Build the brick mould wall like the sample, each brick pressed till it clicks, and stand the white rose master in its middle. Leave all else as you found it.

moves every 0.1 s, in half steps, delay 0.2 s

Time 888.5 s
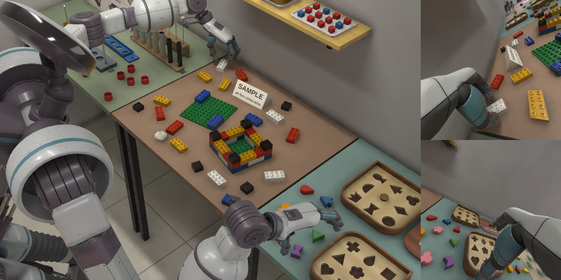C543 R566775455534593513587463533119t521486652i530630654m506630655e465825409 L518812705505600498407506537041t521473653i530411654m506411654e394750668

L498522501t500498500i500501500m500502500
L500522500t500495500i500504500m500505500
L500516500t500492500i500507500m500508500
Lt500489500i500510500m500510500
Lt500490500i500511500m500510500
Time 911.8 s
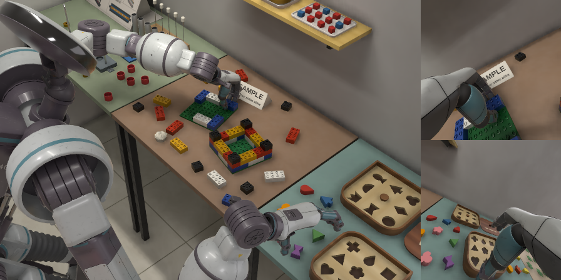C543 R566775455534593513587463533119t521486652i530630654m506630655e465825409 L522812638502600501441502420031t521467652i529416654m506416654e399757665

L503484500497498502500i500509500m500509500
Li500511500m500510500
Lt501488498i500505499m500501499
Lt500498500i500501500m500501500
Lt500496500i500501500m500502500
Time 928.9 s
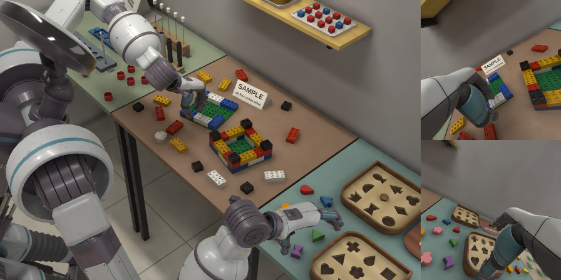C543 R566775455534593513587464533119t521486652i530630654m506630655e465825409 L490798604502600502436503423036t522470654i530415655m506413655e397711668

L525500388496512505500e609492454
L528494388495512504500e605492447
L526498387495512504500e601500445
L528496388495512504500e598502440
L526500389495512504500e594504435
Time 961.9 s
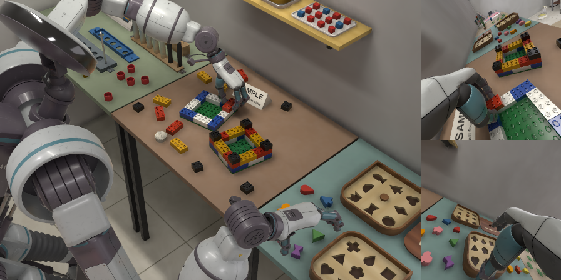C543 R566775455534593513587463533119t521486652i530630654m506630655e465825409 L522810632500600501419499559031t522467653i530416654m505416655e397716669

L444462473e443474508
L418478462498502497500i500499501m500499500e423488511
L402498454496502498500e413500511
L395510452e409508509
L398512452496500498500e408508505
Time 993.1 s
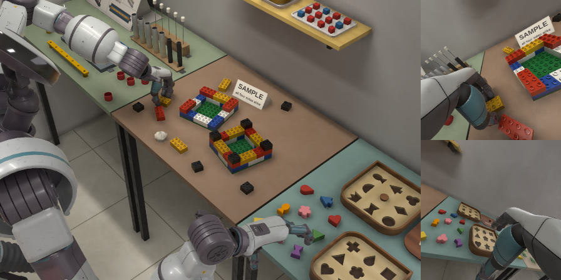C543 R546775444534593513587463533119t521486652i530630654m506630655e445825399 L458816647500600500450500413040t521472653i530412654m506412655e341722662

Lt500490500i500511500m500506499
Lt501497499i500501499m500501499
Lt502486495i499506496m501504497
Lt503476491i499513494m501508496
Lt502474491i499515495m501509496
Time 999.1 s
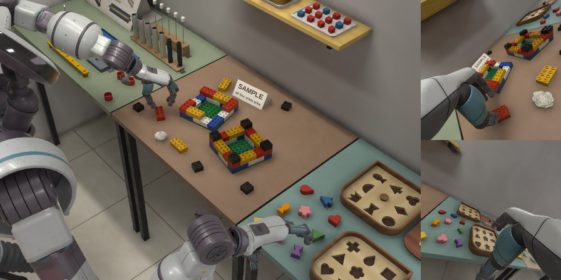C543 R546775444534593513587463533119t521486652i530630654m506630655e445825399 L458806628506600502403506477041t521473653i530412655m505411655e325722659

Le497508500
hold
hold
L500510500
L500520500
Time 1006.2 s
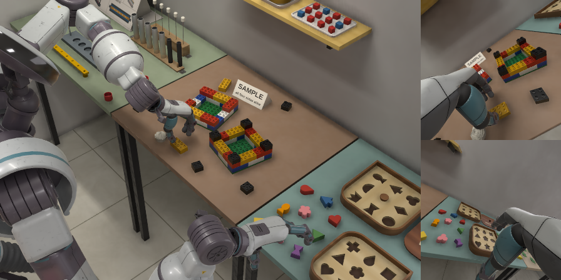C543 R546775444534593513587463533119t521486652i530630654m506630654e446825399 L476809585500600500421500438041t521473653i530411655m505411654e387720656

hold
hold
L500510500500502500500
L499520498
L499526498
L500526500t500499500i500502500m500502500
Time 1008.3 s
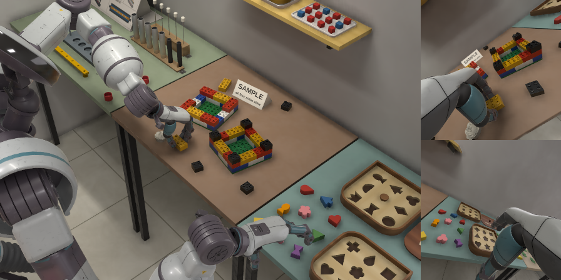C543 R546775444534593513587463533119t521486652i530630654m506630654e446825399 L476809585500600500420500440026t521465653i530419654m506419654e385719657

L515474562503538500500
L516488566502540499500
L516498566502540499500e429494509
L517500565502540499500
L516500563502540499500
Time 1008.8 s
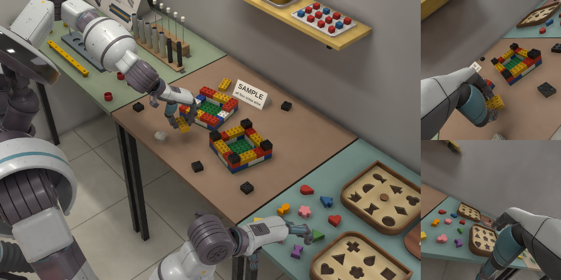C543 R546775445534593513587463533119t521486652i530630654m506630654e445825399 L480801598500600503406501466026t521465653i530419654m506419654e366715660

L516502563502538499500
L516500566503538500500
L514500565503540500500
L516498563502540499500e486486498
L516500563502538499500e496488498
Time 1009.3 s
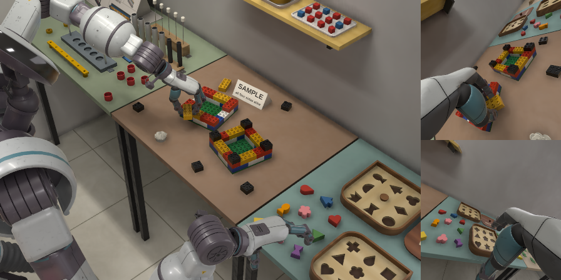C543 R546775444534593513587463533119t521486652i530630654m506630654e445825399 L483801613501600505400501498026t521465653i530419654m506419654e357714661

L517498565503538498500e502496499
L517498565504540499500
L516502563503540500500
L515502559503538500500
L513502553503534500500
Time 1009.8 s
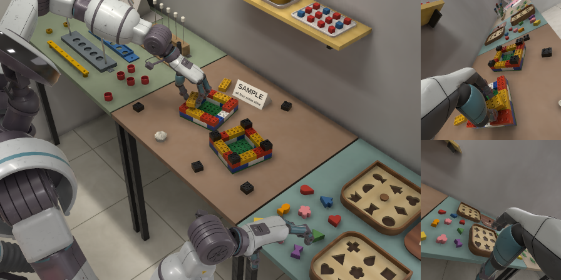C543 R546775444534593513587463533119t521486652i530630654m506630654e446825399 L488801632504600506407501537026t521465653i530419654m506419654e357713661

L510502543503528500500
L506508528502520499500
L503512518502510499500
L500510507
L501502502
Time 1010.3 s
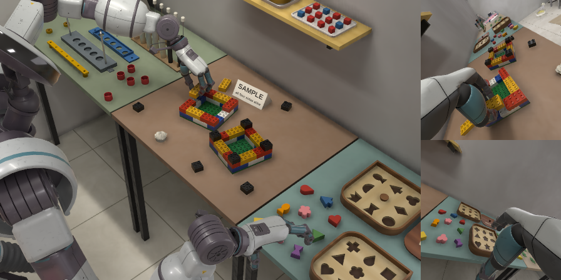C543 R546775444534593513587463533119t521486652i530630654m506630654e446825399 L491802643506600506419501559026t521465653i530419654m506419654e360718661

hold
L500500500500502500500
hold
hold
L500506497
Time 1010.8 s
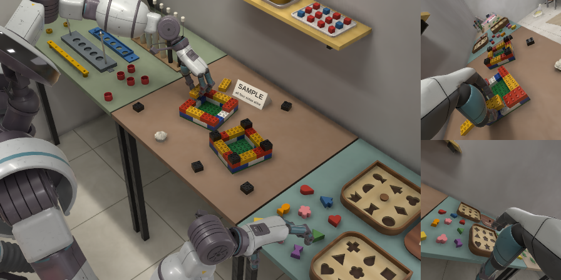C543 R546775444534593513587463533119t521486652i530630654m506630654e446825399 L492803644506600507420501560026t521465653i530419654m506419654e360720661

L500512497e507496500
L500514497
L500512500
L499508498498500501500
L499504498
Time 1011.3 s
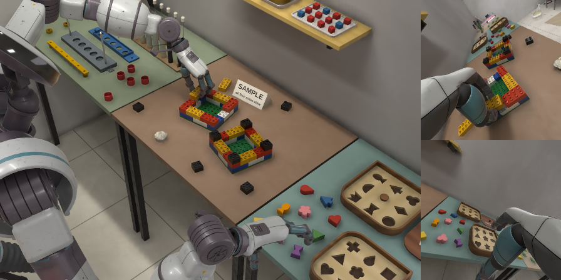C543 R546775444534593513587463533119t521486652i530630654m506630654e446825399 L492805644506600506420501560026t521465653i530419654m506419654e361719661

L500504500492500506500
L502508503487500510500
L502512503489500509500
L502514503
hold
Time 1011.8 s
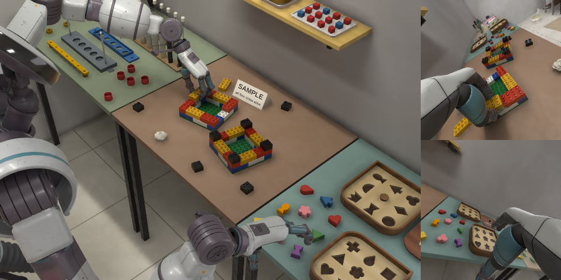C543 R546775444534593513587463533119t521486652i530630654m506630654e446825399 L492807643501600500420501560026t521465653i530419654m506419654e364721661

hold
hold
hold
L498504501499498498500
L498506501499496498500
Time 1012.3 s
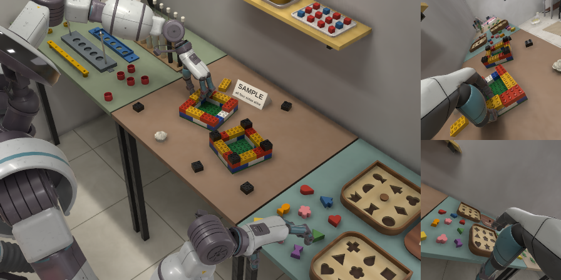C543 R546775444534593513587463533119t521486652i530630654m506630654e446825399 L492809644500600499420501560026t521465653i530419654m506419654e365722661

L498508501
L498506501
L500504500
L502506499
L502512499
L500522500
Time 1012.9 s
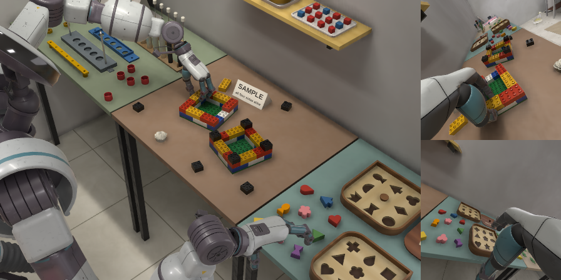C543 R546775444534593513587463533119t521486652i530630654m506630654e446825399 L491810644501600499419502559026t521465653i530419654m506419654e364723661

L500534500
L500544500e504512499
L500540500e504508499
Le507510500
hold
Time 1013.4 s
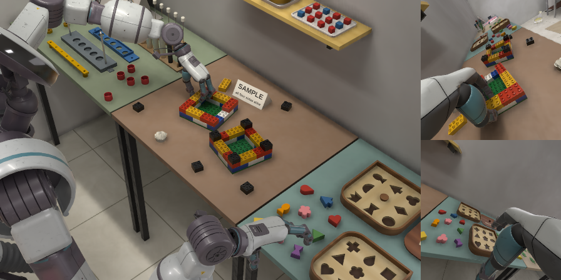C543 R545775444534593513587463533119t521486652i530630654m506630654e446825399 L492811644502600499419502559025t521465652i530420654m506419654e364724661

hold
L498522501t502479494i500512496m500506498
L498508501t501493499i500504499m500502500
L500506500t500501500i500501500m501500500
L500504500i500499500m500499500
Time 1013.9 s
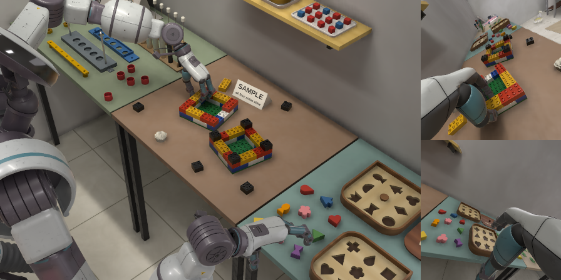C543 R546775444534593513587463533119t521486652i530630654m506630654e446825399 L492811644501600499419502559026t521466653i530420654m505419654e364723661

Lt500501500
L498500501i500499500m500499500
L500492500t500502500i500498500m500497500
L502480503t500505500i500494500m500494500
L512466516500496500500t500505500i500494500e509482498
L524458535501492502500t500503500e520478497
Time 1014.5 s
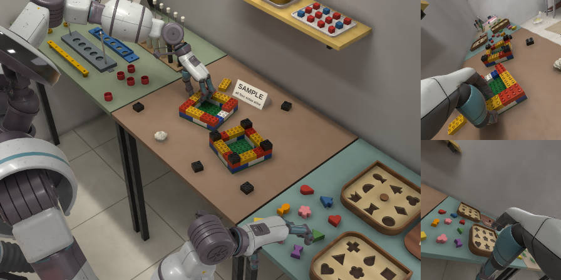C543 R546775444534593513587463533119t521486652i530630654m506630654e446825399 L491811644501600499419502559031t521469653i530417654m506417654e364723661

L543468560504488505500e545482493
L555488581503484508500e563494490
L566496593503482508500e576496484
L562510591503482508500m500499501e579508482
L553520575505484506500e574514481
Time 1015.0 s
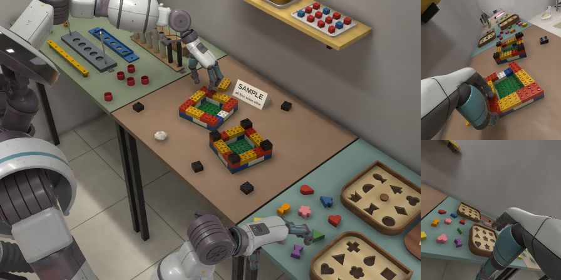C543 R546775444534593513587463533119t521486652i530630654m506630654e446825399 L501803658497600500414498551041t521473653i530411654m506412654e376720659

L538530556505488504500e556520485
L523530533504494502500e536514488
L508528514503496500500
L504512505
hold
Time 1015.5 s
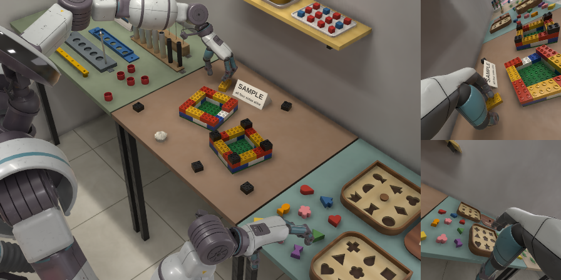C543 R546775444534593513587463533119t521486652i530630654m506630654e446825399 L512809673492600501409492541042t521473653i530411654m506411655e390724655

hold
hold
L499508498
L499512498503500500500
L499514498
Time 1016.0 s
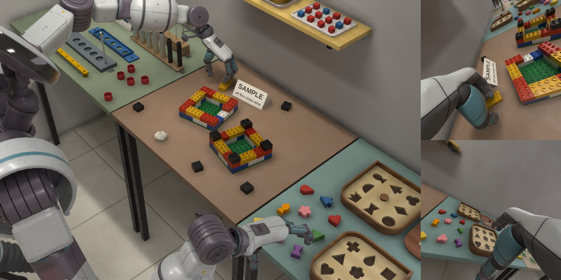C543 R546775444534593513587463533119t521486652i530630654m506630654e446825399 L512810674493600502409493540042t521473653i530411654m506411655e390724655

L500512500
L496508505
L495506514
L493504523
L489504529
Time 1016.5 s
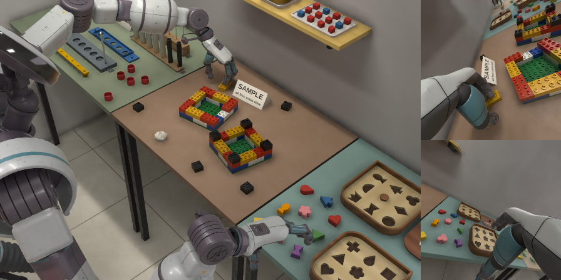C543 R546775444534593513587463533119t521486652i530630654m506630654e446825399 L512812674493600503409492540041t521473653i530412654m506411655e389725655

L489504531
L491502527
L494494515
L501486504500500500500
L527486492497500492500e515500496
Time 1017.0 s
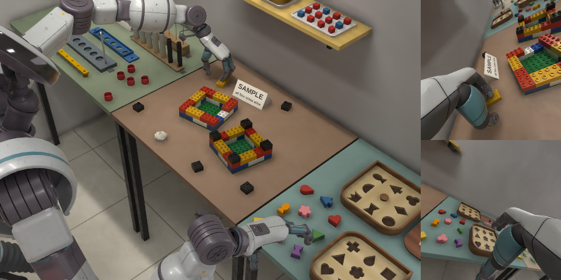C543 R546775444534593513587463533119t521486652i530630654m506630654e446825399 L510812680493600503409493540042t521473653i530412654m506411655e389727656

L546494485495500486500e521508491
L537502486497500490500
L515502493499500496500
hold
hold
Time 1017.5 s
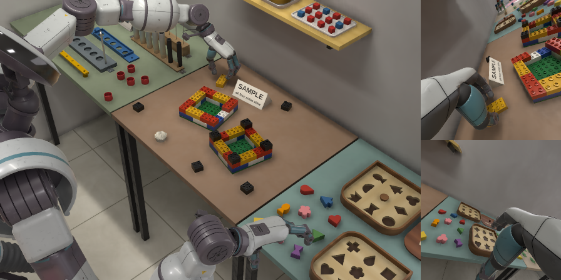C543 R546775444534593513587463533119t521486652i530630654m506630654e446825399 L517811678499600500409499541042t521473653i530412654m506411655e392728654

hold
hold
L500510500500498500500
L499520498500496500500
L499526498
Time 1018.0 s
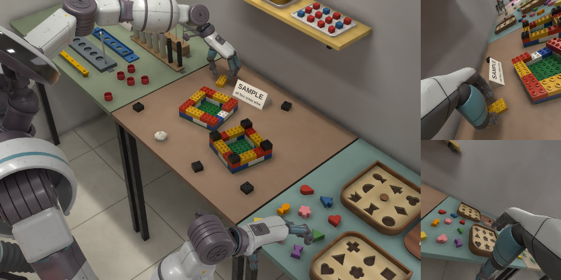C543 R546775444534593513587463533119t521486652i530630654m506630654e446825399 L517811678500600500409500540042t521473653i530412654m506411655e392728655

L500526500t501499501m500502500
L500522500t501496501i500504501m500506500
L500516500t500492500i500507500m500509499
Lt500490500i500510501m500511500
L500502500t500489500i500511500m500505500
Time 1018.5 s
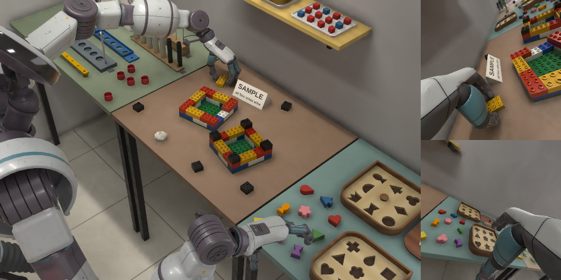C543 R546775444534593513587463533119t521486652i530630654m506630654e446825399 L516817678500600500408500539037t521471654i530413655m506414655e392731654

Lt500500499i500501500m500501500
L500502500t501490497i500505498m500503498
Lt502479493i499512495m501507496
Lt503471491i499517494m501509496
L500498500
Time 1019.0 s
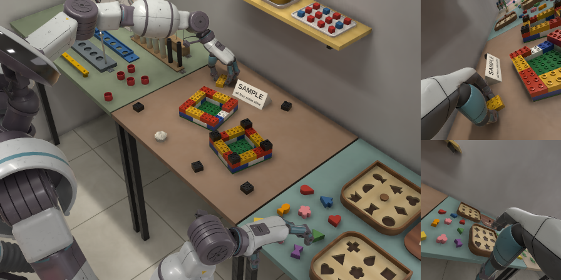C543 R546775444534593513587463533119t521486652i530630654m506630654e446825399 L516817678500600500408500539028t522467653i530419655m505419655e392732654

L500488500t502472491i500518494m500510497
L500474500
L499450496e491470505
L498432484500502500500e485460507
L495436448502506499500e472454509
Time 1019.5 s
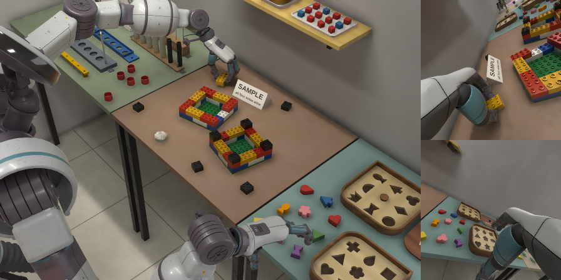C543 R546775445534593513587463533119t521486652i530630654m506630654e446825399 L516812678500600500408500539026t521466653i530420654m506420655e391729655

L496456412503510498500e467460510
L496476392503514498500e468468507
L494494386503514498500e479478506
L495498385503514498500e487476503
L494502384503514498500e493478500
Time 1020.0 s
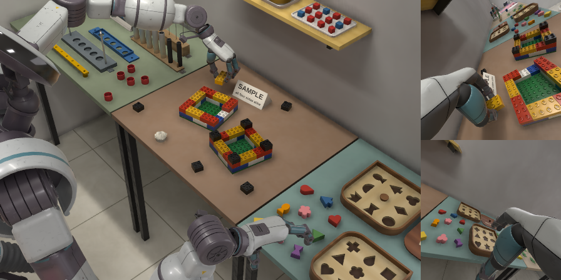C543 R546775444534593513587463533119t521486652i530630654m506630654e446825399 L515801656502600503412501547026t521466653i530420654m506420655e384719657

L495498382503514498500e499480498
L494500386503514498500e506482498
L495500398502512499500e509484495
L495502415502510499500e509488495
L499506446500508497500e512494496
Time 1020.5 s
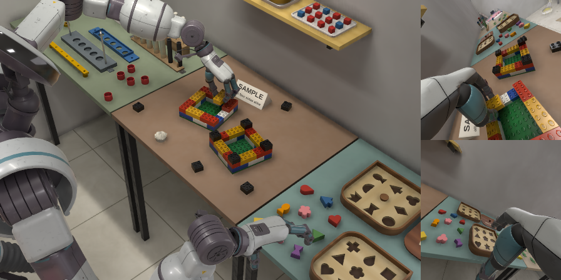C543 R546775444534593513587463533119t521486652i530630654m506630654e446825399 L513801626505600507418500558026t521466653i530420654m506420655e384713656

L498514471e510500497
L500510490e504504499
hold
L500500500
hold
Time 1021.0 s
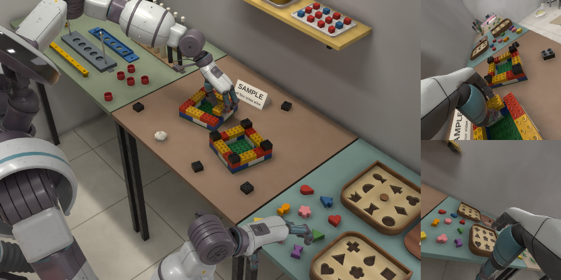C543 R546775445534593513587463533119t521486652i530630654m506630654e446826399 L513804618507600507420501560026t521466653i530420654m506420655e385712656

hold
L498506501
L498510501
L498514501
L500512500
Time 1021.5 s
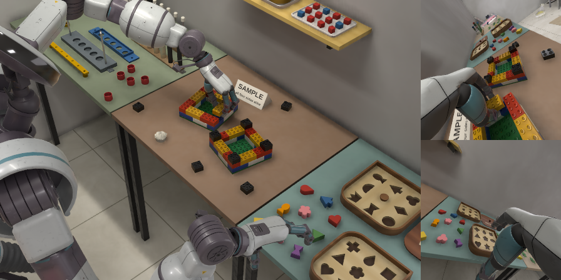C543 R546775444534593513587463533119t521486652i530630654m506630654e446825399 L513804618507600507420501560026t521466653i530420654m506420655e385713656

L499508498
L499504498498500501500
L500506500492500506500
L502508503487500510500
L502512503490500507500
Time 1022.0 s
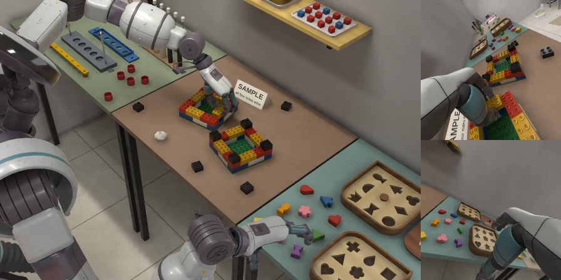C543 R546775444534593513587463533119t521486652i530630654m506630654e446825399 L513806618505600505420501560026t521466653i530420654m506420655e386715656

L502514503495500504500
hold
hold
hold
L498504501499500498500
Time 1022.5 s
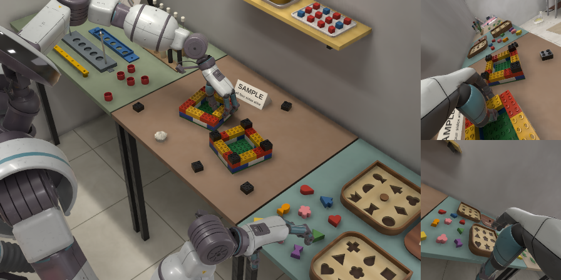C543 R546775444534593513587463533119t521486652i530630654m506630654e446825399 L513809618501600500420501560026t521466653i530420654m506420655e387718656

L498508501
L498510501497500500500
L498506501
L500506500
L502508499
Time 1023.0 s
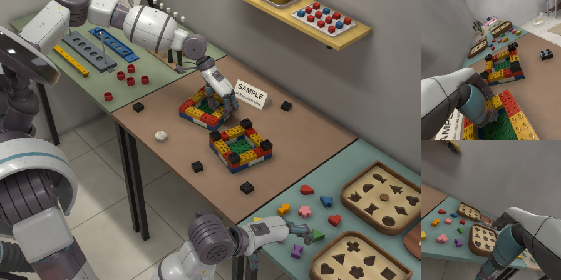C543 R546775444534593513587463533119t521486652i530630654m506630654e446825399 L513810619502600498420502560026t521466653i530420654m506420655e387719656

L502514499
L500524500e506502498
L500536500
L500544500
L498542501
hold
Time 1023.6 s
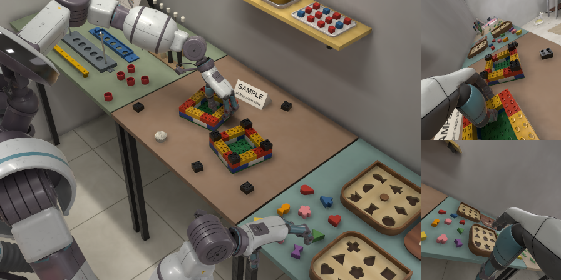C543 R545775444534593513587463533119t521486652i530630654m506630654e445825399 L513811618503600499420503560025t521466653i530421654m506420654e388720656

hold
L498522501t502479494i499513496m500507498
L498508501t501493498i500504499m500502499
L500504500t500501500i501500500m501500500
L498502501i500499500m500499500
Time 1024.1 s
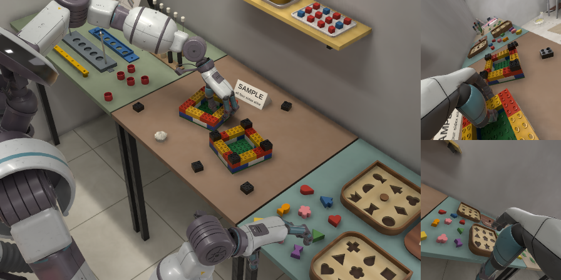C543 R545775444534593513587463533119t521486652i530630654m506630654e446825399 L513811618502600499420503560026t521467653i530421654m505420654e387720656

Li500499500m500499500
L498500501t499500500i500499500m500499500
L500492500t500502500i500498500m500497500
L500480497t500506500i500494500m500492500
L503462485i500493500e499474498
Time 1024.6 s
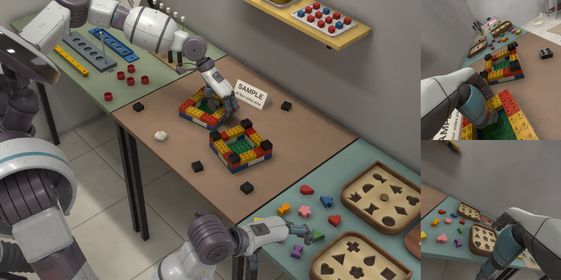C543 R546775444534593513587463533119t521486652i530630654m506630654e446825399 L513811618502600498420502560031t521469653i530418654m506418654e387720656

L506450468500502500500t500503500i500495500m500496500e506466495
L514454436501506502500e524462489
L522468410502508503500t500499500e547464479
L526486392502508503500e556470475
L529490390503508500500e561472471
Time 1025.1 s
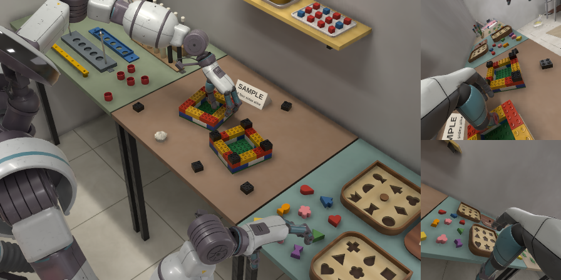C543 R546775445534593513587463533119t521486652i530630654m506630654e446825399 L514801609501600499422502562042t521474653i530411654m506411654e392712654

L526496386501510502500e569476465
L526494389501510502500e569478462
L525496388502510503500e571482458
L528494388501510502500e570478454
L526496387501510502500
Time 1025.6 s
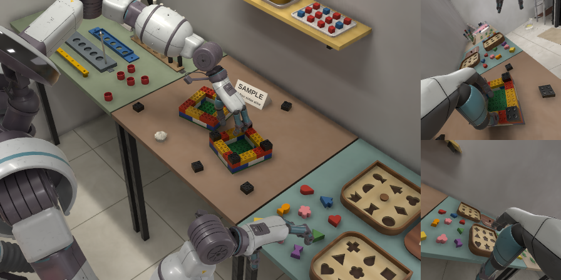C543 R546775444534593513587463533119t521486652i530630654m506630654e446825399 L520799582500600501427499568041t521473653i530411654m506411654e406706646

L526496386501508502500
L528492388501508502500e571482441
L526498389501510502500e571484435
L524512393501510502500e570494434
L523530405501508502500
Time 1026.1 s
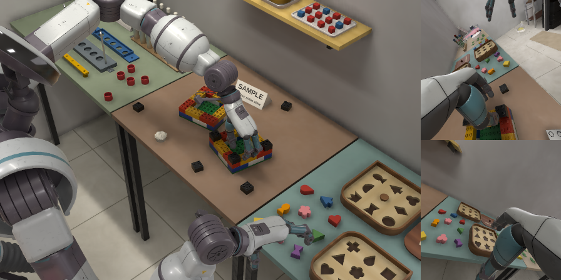C543 R546775445534593513587463533119t521486652i530630654m506630654e446825399 L528797549497600503434496575041t521473653i530411654m506411654e429700629

L515546441
L506558475500502500500
L500550497
L498532501e506510495
Le502502499
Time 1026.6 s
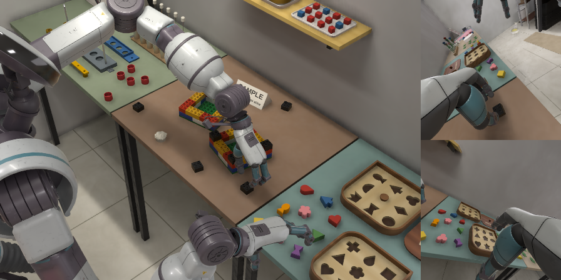C543 R546775444534593513587463533119t521486652i530630654m506630654e446825399 L532806532496600504437494578041t521473653i530411654m506411654e439705619

L499502498
hold
L501500502
hold
hold
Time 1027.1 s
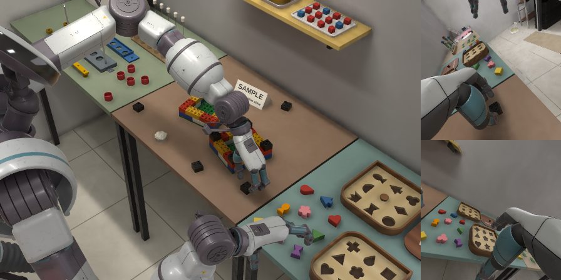C543 R546775444534593513587463533119t521486652i530630654m506630654e446825399 L531810532496600504437494578041t521473653i530411654m506411654e440707619

L498510501
L500520503
L500526503
L501524502i500501500m500501500
L500520500t500496500i500504500m500505500
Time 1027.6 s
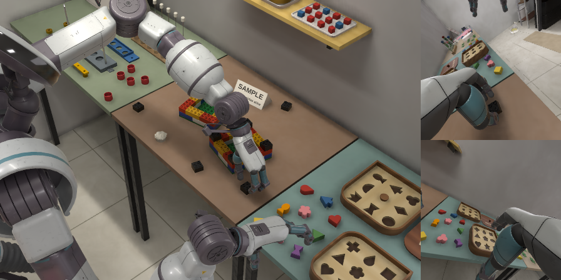C543 R546775444534593513587463533119t521486652i530630654m506630654e446825399 L531813533496600504437494578041t521473653i530411654m506411654e440709619

L500514500t500492500i500508500m500508500
Lt500489500i500510500m500510500e504494495
Lt500490500i500511500m500510500
Lt501498500i500501500m500500499
Lt502487496i499506497m500502498
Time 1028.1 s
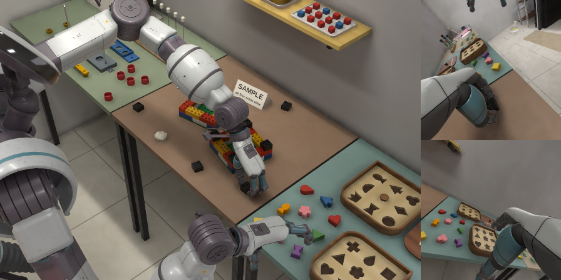C543 R546775444534593513587463533119t521486652i530630654m506630654e446825399 L531817533496600504437494578028t521467653i530418655m506419655e441710619

Lt503476492i499512495m501505497
Lt503474491i499516494m501508497
L500498500t502474492i500519495m501511497
L500488500t502475492
L500470500
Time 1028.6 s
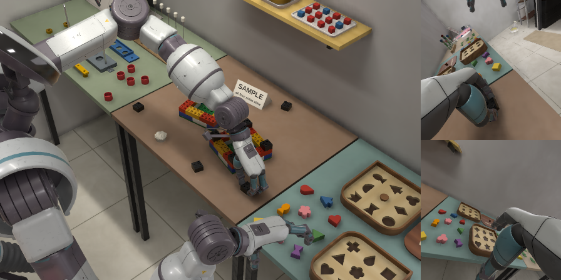C543 R546775444534593513587463533119t521486652i530630654m506630654e446825399 L531817533496600504437494578026t522464652i530418654m506418654e441710619

L500442500i499518494m500510496
L498420504500498500500e482456509
L487418533500496500500e465450524
L476434564500494500500e447460543
L468462593500492500500e434480558
